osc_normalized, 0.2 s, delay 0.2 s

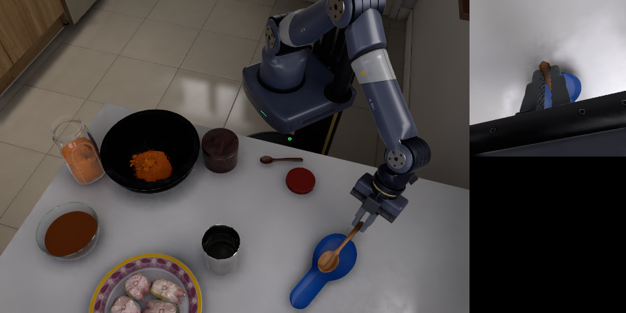R 197 568 54, 29 10 -95, -30 95 0, 12. Camera 680 793 909, -29 -51 -81, -88 48 2

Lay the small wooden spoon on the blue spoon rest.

[0.007, -0.005, 0.000, 0.000, 0.000, 0.000, 1.00]
